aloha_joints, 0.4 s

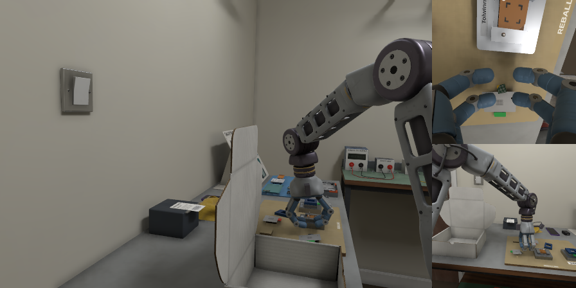R joints 53 15 105 -10 63 124, 576 -409 34, -15 -6 -99, -98 -13 16, 22, tips 18 -19 131, 18 19 131, -18 18 131, -18 -19 130. Torso joints 156. Camera 556 549 360, 31 -95 -10, -95 -31 2
[0.923, 0.262, 1.833, -0.181, 1.098, 2.169, 0.17, 0.018, -0.019, 0.131, 0.018, 0.019, 0.131, -0.018, 0.018, 0.131, -0.018, -0.019, 0.130, 0.156]

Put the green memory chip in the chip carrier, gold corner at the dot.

[0.956, 0.252, 1.869, -0.099, 1.015, 1.977, 0.18, 0.018, -0.019, 0.130, 0.018, 0.020, 0.131, -0.018, 0.019, 0.131, -0.018, -0.019, 0.131, 0.156]
